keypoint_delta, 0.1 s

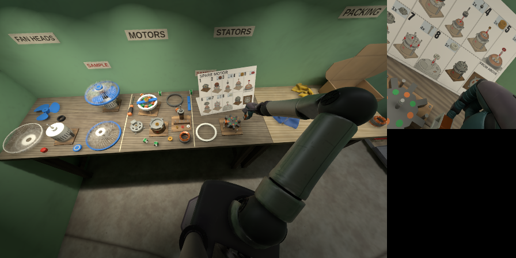R 346 748 557, 0 100 0, -7 0 100, 11, tips 15 29 124, 15 64 125, 6 45 63, -10 42 56, -22 42 51. Base. Camera 874, 0 85 52, 100 0 0

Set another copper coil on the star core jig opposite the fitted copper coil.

R502544499499500512501500490t501513496i502487496m500500500r500500500l501500500
